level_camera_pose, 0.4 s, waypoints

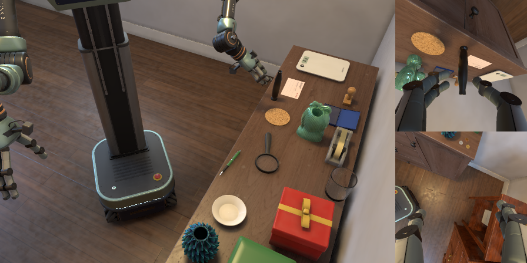R -411 662 479, 24 93 -28, -11 -26 -96, 126, tips 0 -75 146, 12 74 147, -12 74 147. L 271 834 1077, 73 69 2, -4 0 100, 42, tips 0 30 145, 12 -29 147, -12 -29 147. Camera 964, 0 73 68, 100 0 0
R397665370524593472489474404126t500500500i500500500m500500500 L568708519573569502496500600042t500500500i500500500m500500500

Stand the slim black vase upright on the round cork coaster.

L581719521573569505492500600042
